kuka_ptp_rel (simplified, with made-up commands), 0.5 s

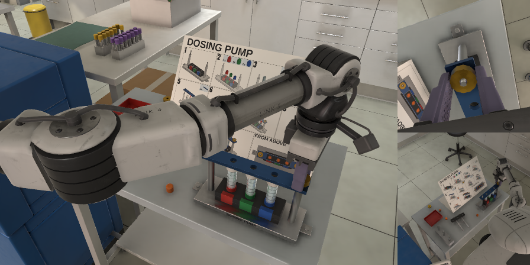R joints 80 93 -89 52 91 -94 -115, 634 -548 140, -2 0 -100, -100 5 2, 29. Torso joints 690. Base. Camera 167 -597 579, 68 41 -61, 50 -86 -1

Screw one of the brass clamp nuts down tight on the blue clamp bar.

PTP_REL {A1 -0.14, A2 0.28, A3 -0.59, A4 -0.31, A5 0.64, A6 0.05, A7 57.46}
GRIP(20.3)
